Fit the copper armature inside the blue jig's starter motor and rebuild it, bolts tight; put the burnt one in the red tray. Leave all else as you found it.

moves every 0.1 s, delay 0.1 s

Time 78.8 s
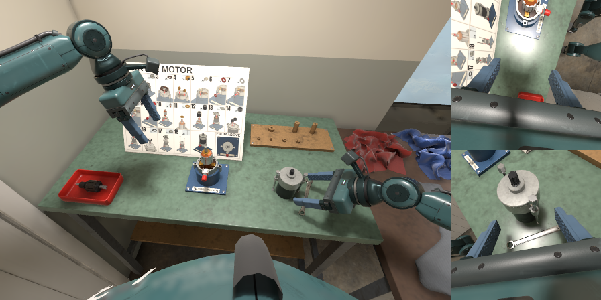C546 R554621335436561546558500581089e628565249 L455583352530595497490500400080e391543296 E506546

L506497501
L502499500500500499500
L500500500
hold
R498501501500499500491
R491506506
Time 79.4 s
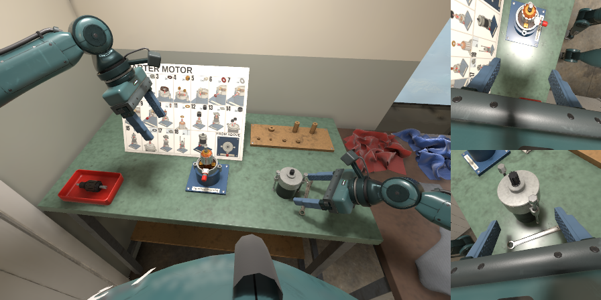C546 R554621334436561546558500581088e628565249 L457582352534594497491500400080e392544297 E506546

R483510511500499500487
R481514512
R484514511500500500495
R487512509500500500500
R491509506
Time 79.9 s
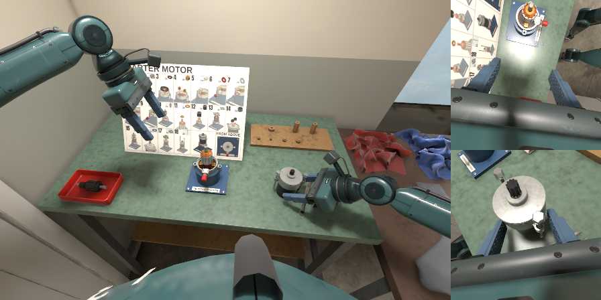C546 R546627340435561545557500582067e622572256 L457582352534594497491500400080e392544297 E506546

R495505503
hold
hold
R501499500500500500460
R501499500500500500460
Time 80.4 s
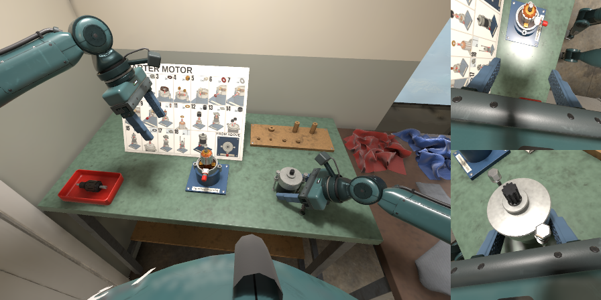C546 R544628341435561545557500582067e621573257 L457582352534594497491500400080e392544297 E506546

R500500501500500500460
R500500500500500500460
R500499500500500500490
R500493500500500500490
R500486501500500500490
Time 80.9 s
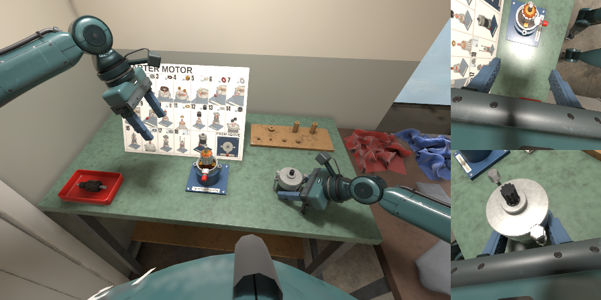C546 R544628341435561545557500582056e621573257 L457582352534594497491500400080e392544297 E506546

R500480502e505489502
R500479500
R500486500
hold
hold
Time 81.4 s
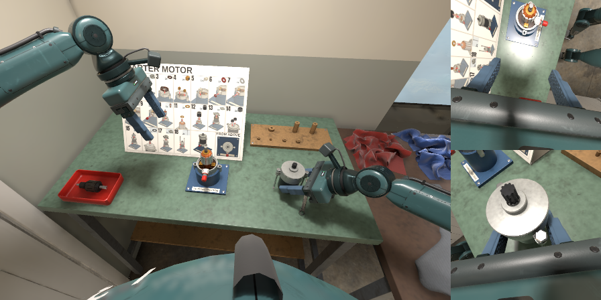C546 R544621341435562545557500582056e623569258 L457582352534594497491500400080e392544297 E506546

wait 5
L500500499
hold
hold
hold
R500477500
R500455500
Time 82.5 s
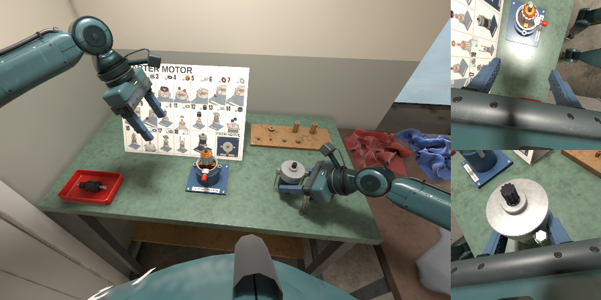C546 R544620341435562544557500582056e623569258 L457582352534594497491500400080e392544297 E506546

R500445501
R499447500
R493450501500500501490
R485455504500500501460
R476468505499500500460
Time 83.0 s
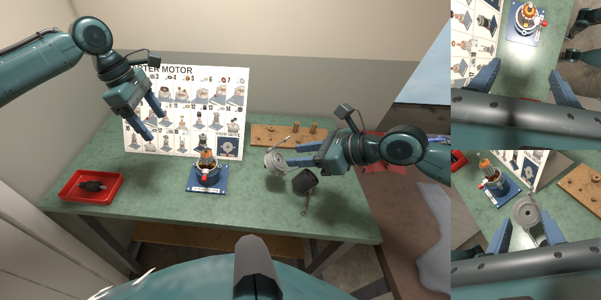C546 R542592342435561545557500582047e627560259 L457582352534594497491500400080e392544297 E506546

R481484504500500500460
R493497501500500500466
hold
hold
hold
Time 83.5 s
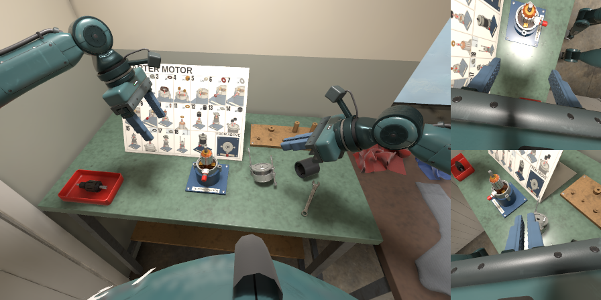C546 R536586343435561545557500582003e624559264 L457582352534594497491500400080e392544297 E506546

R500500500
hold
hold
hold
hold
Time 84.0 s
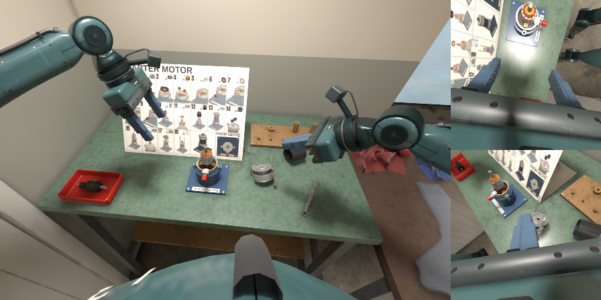C546 R536586343435561545557500582000e624559264 L457582352534594497491500400080e392544297 E506546

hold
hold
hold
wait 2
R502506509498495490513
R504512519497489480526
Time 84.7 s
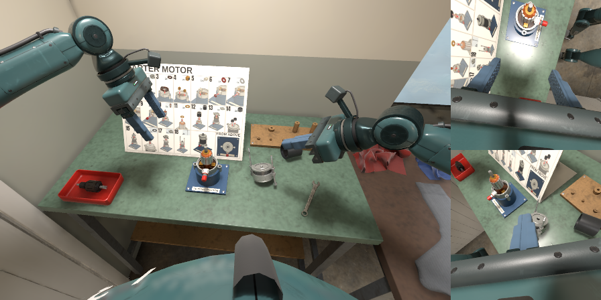C546 R536586343435561545557500582000e624559264 L457582352534594497491500400080e392544297 E506546

R504514523496487476500
R505514521495487476526
R506513521496487476500
R507513522496487476521
R507512523496487476500
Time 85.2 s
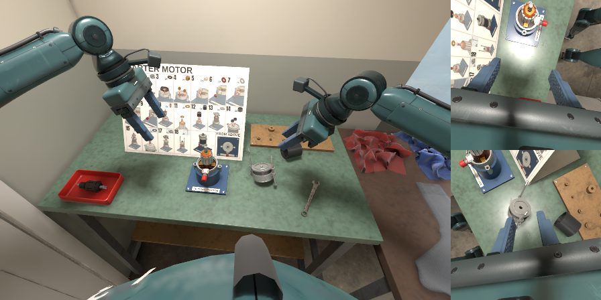C546 R539594355461589526531486594043e608554287 L457582352534594497491500400080e392544297 E506546

R507511522496487476517
R508511522497487476500
R508511522497487477517
R508512521496487477500
R509513520496487476511
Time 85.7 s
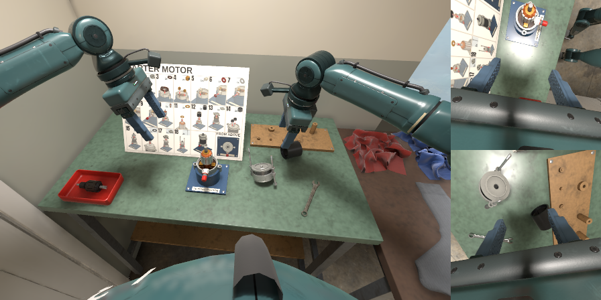C546 R543600366495599515503485599074e592548299 L457582352534594497491500400080e392544297 E506546

R511516518497488477500
R513521516498489479500
R514525512498490482500
R513526508498492485500
R510521504499495490500
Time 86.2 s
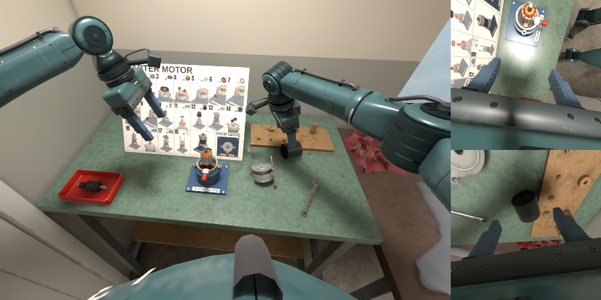C546 R550611376535593512475497597085e567550305 L457582352534594497491500400080e392544297 E506546

R507514502499496494500
R503508501500498497500
hold
hold
R500500500500500500500
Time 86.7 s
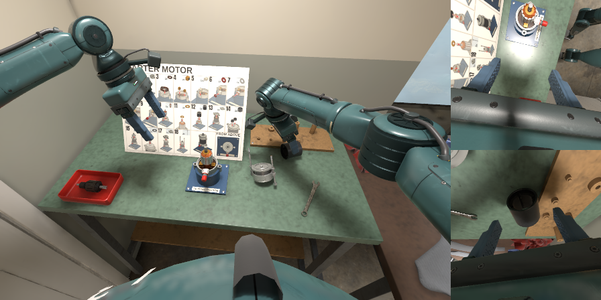C546 R552617377542590513471500596085e564552305 L457582352534594497491500400080e392544297 E506546

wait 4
L500500501
hold
hold
hold
R505510501500500500493
R510521501500500500483
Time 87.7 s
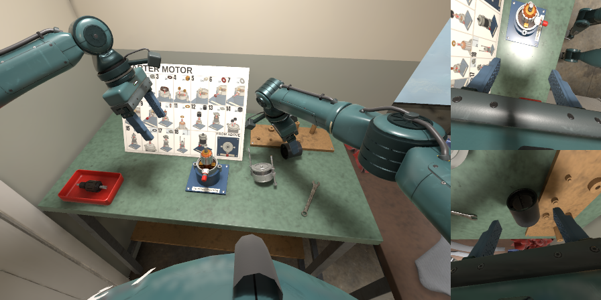C546 R553618377542590513471500596082e564553305 L457582352534594497491500400080e392544297 E506546

R511524501
R509520502500500500493
R507516502
R505511501
R503506501
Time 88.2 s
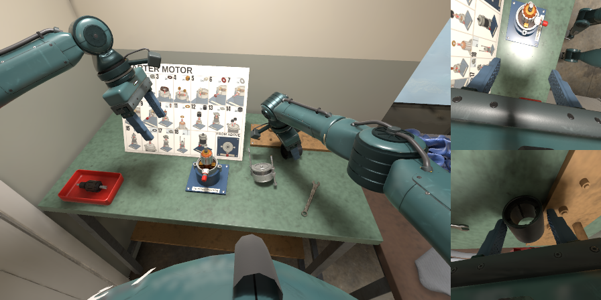C546 R557628378542590512471500596066e561557304 L457582352534594497491500400080e392544297 E506546

hold
hold
R500499500500500500460
R500499500500500500460
R500500500500500500460
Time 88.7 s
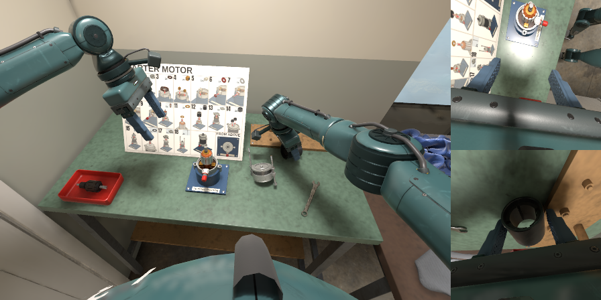C546 R558628378542590513471500596060e561558304 L457582352534594497491500400080e392544297 E506546

R500500500500500500460
R500499500500500500490
R500493500500500500490
R500486500500500500490
R500481501e509487503
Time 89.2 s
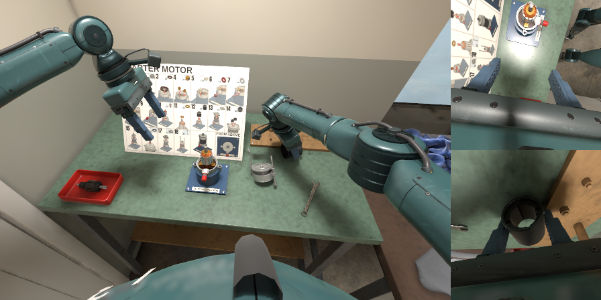C546 R558627378542590513471500596056e562558304 L457582352534594497491500400080e392544297 E506546

R500481500e507488504
R500488500e505492502
hold
R500499500
hold
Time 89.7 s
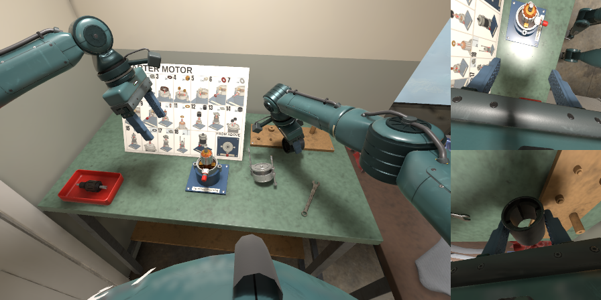C546 R558621378542590512471500596056e565553305 L457582352534594497491500400080e392544297 E506546

hold
hold
R490481497501504509500
R481462494501507518500
R478452493502508522500
R476454492502508523500
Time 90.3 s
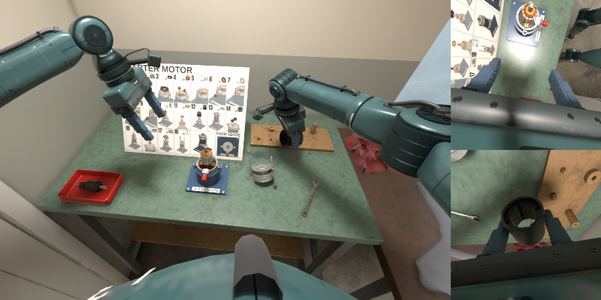C546 R553611376527596511478495597056e572549305 L457582352534594497491500400080e392544297 E506546

R471456491501508523500
R466459489501509525500e522492494
R461467487502509526500e522497493
R458477486502510527500
R454486485501510527500
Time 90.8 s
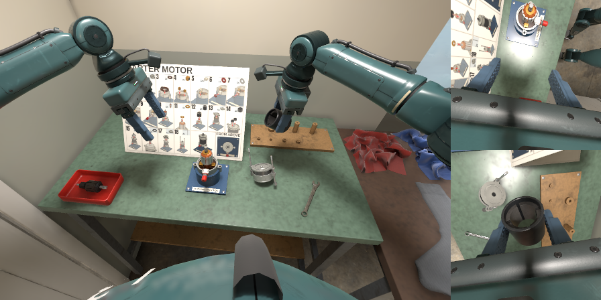C546 R535590370484598514498486599056e586544302 L457582352534594497491500400080e392543297 E506546

R452491484502509527500
R452495483502509526500
R453496483502509525500
R453497484502508525500e505526489
R453497484502508525500e502527489
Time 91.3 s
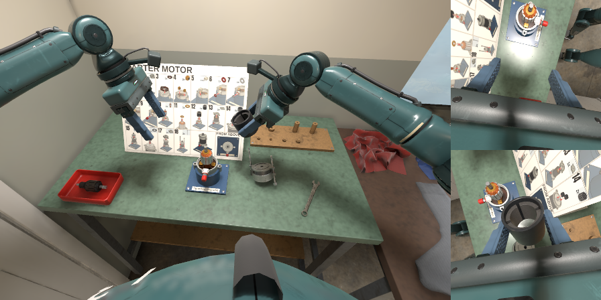C546 R507587360440576524524489597056e593559295 L457582352534594497491500400080e392544297 E506546

R454496484502509525500e498529489
R455497484502508524500
R463503487501506520500
R474510490501505514500
R487516494501503508500
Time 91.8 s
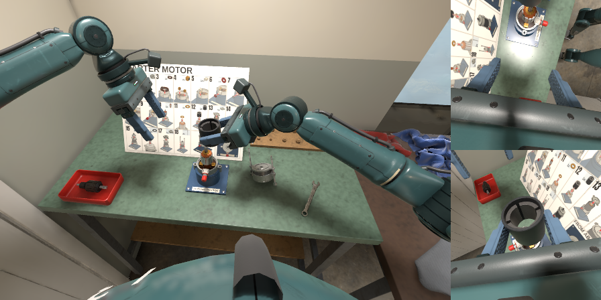C546 R486588353419548535539499592056e590574289 L457582352534594497491500400080e392544297 E506546

R495518497
R500514500
R500509500
R500505499
hold
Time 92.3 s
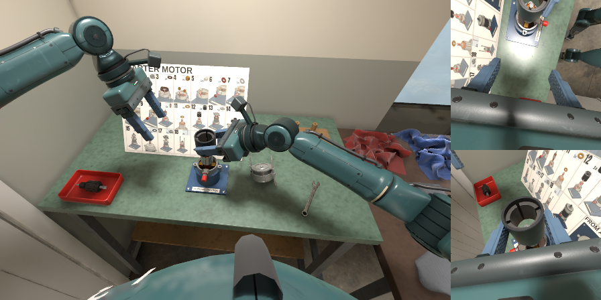C546 R485595352418546535540500592056e589578287 L457582352534594497491500400080e392544297 E506546

hold
hold
R500505500
R500511499
R500514499500500501500
R500514499
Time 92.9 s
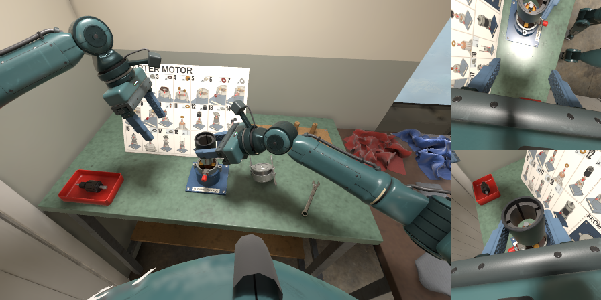C546 R485597352418546535540500592056e589579286 L457582352534594497491500400080e392544297 E506546

R500513499
R500511499
R501507500
hold
R500499500
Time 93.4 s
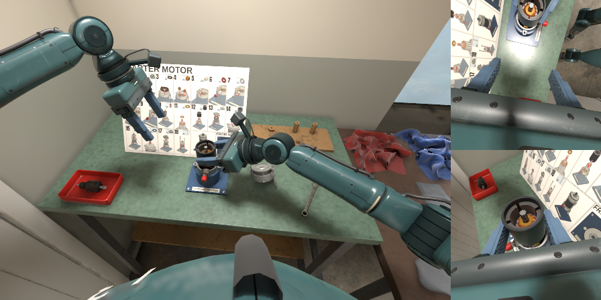C546 R485604352418545535540500592056e588582285 L457582352534594497491500400080e392544297 E506546

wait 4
R500498501
hold
hold
hold
R500504500
R500509500
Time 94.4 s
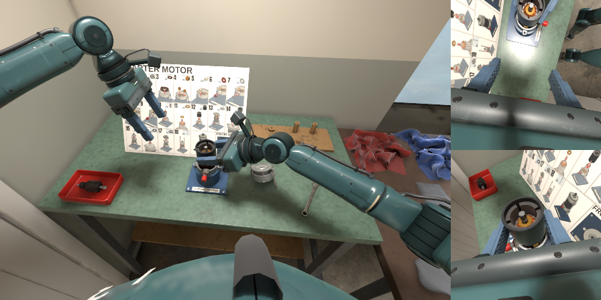C546 R485604353418545535540500592056e588582285 L457582352534594497491500400080e392544297 E506546

R500510500
R501507501
R501506500
R500504500
R500503500
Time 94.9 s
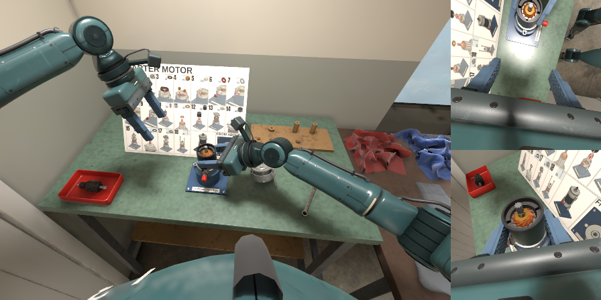C546 R485608353418545535540500592056e587584284 L457582352534594497491500400080e392544297 E506546

hold
hold
R500500501
R500499501500500499518
hold
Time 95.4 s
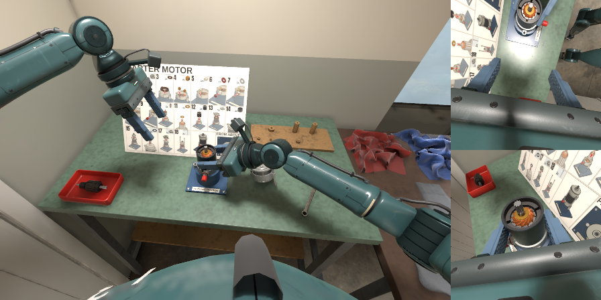C546 R485609353418545535540500592056e587584284 L457582352534594497491500400080e392544297 E506546

hold
hold
R501499499
R512492494
R524485490
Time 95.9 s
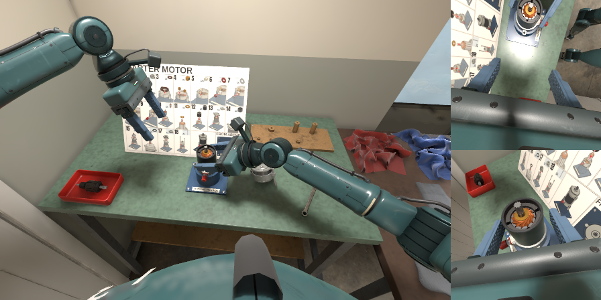C546 R486608353418545535539500592074e587584284 L457582352534594497491500400080e392544297 E506546

R532485488499503500500
R535490488498507499504e532492484
R537497489497512498500
R540502490496516497500
R541505490495518497500
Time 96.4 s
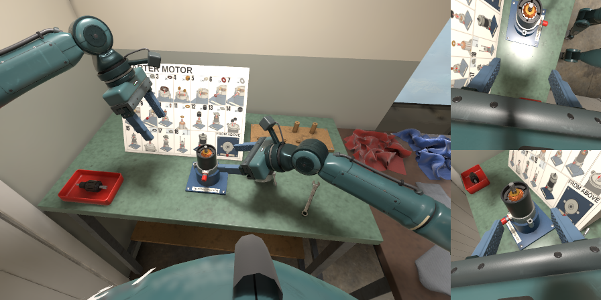C546 R506603346427549547555502584078e605581273 L457582352534594497491500400080e392544297 E506546

R542505490495518497505
R541506490495518496500
R541507490495518496500
R538511492495518497500
R533516496495519497500
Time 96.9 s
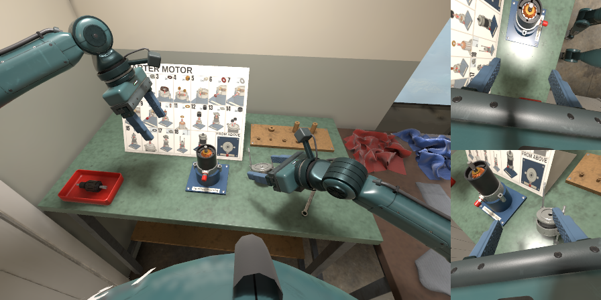C546 R527606341447558562578504563083e613582261 L457582352534594497491500400080e392544297 E506546

R519521503496515497500
R505523509497510498503
R498523511497508498500
R496521509498506498500
R497515506499504499500
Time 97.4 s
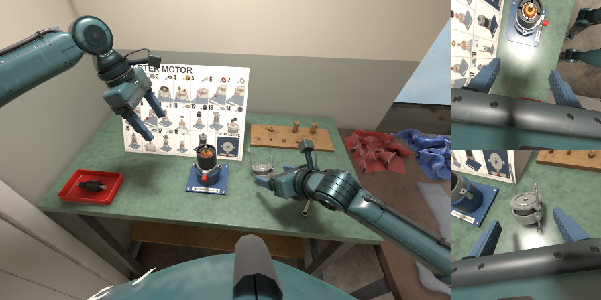C546 R533617344464564568590504543086e609588256 L457582352534594497491500400080e392544297 E506546

R499509504499503500500
R500504502
hold
R499500500
hold
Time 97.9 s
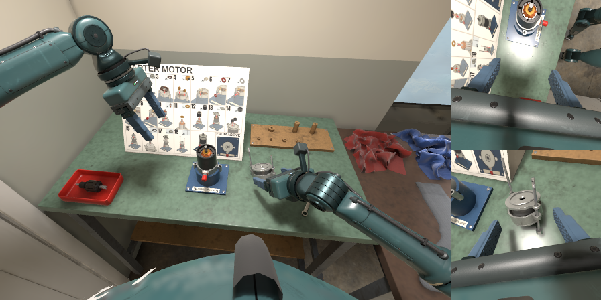C546 R533621346467565569592504540086e606591257 L457582352534594497491500400080e392544297 E506546

hold
hold
R497504505498501497495
R494509510495501494491
R494511512496501495500
R495511510498501497487
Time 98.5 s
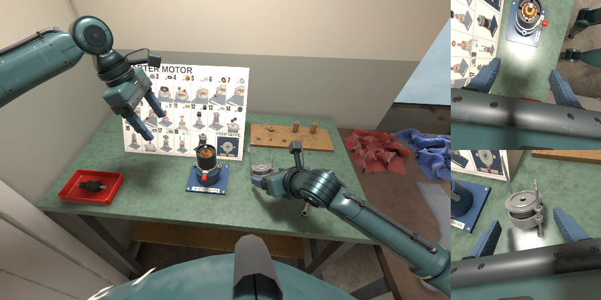C546 R531623348470568567592502539086e603592261 L457582352534594497491500400080e392544297 E506546

R496510509
R496509508
R497508506
R498506505
hold
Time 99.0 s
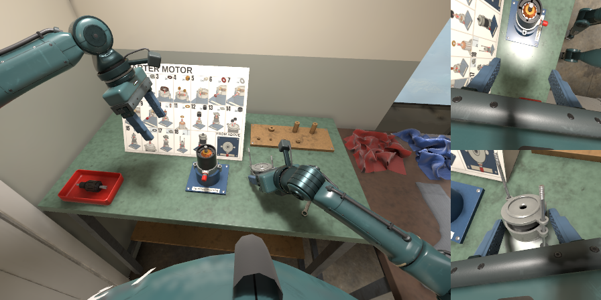C546 R529628353473570566592500538073e598594264 L457582352534594497491500400080e392544297 E506546

hold
R500500500499500500460
R500500500499500500460
R500500500500500500460
R500500500500500500460
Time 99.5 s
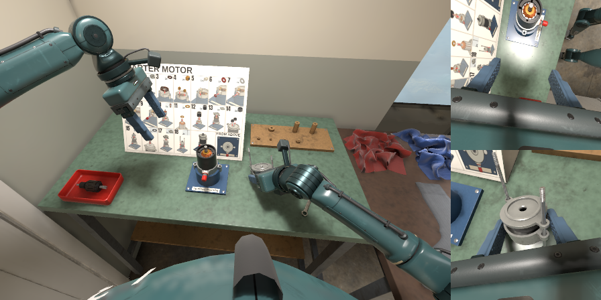C546 R529629354473571565592500538063e597594265 L457582352534594497491500400080e392544297 E506546

R500499500500500500490
R499498501500500500490
R499496502501500500490
R499494502502499501500
R499494502503499502500
R499495502504499503500
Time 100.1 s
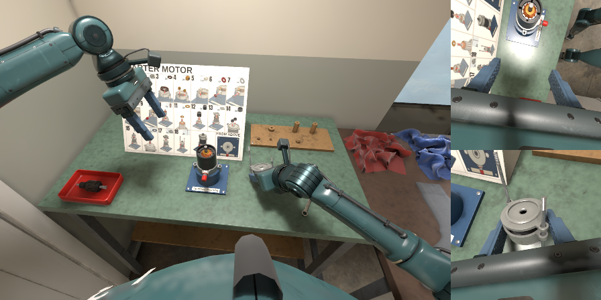C546 R528627354472569566592501539062e597593265 L457582352534594497491500400080e392544297 E506546

R499495502505499503500
R500495502506499503500
R499496501505499503500
R499497501503500502500
hold
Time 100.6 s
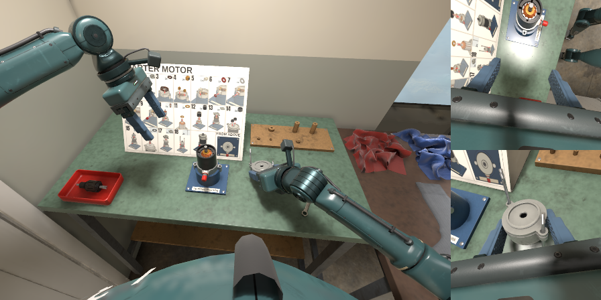C546 R528625355467563571591502541062e598594262 L457582352534594497491500400080e392544297 E506546

hold
hold
R500500499497501502500
R500500499494502503500e502495506
R500499500493502504500
